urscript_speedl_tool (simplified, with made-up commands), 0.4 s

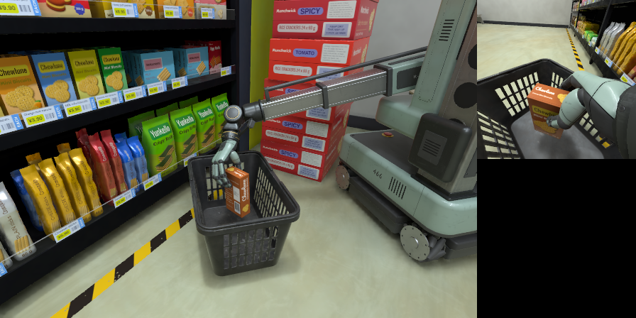R -17 471 753, 34 87 -36, -72 0 -69, 37, tips 15 19 124, 21 71 126, 4 71 125, -12 71 121. Camera 707, 0 46 89, 100 0 0

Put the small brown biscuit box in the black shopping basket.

speedl(in_tool([-0.036, -0.001, 0.065, 0.00, 0.00, 0.00]), a=5)
rq_move(197)
set_thumb([0.000, 0.000, 0.000])
set_index([0.000, 0.000, 0.000])
set_middle([0.000, 0.000, 0.000])
set_ring([0.000, 0.000, 0.000])
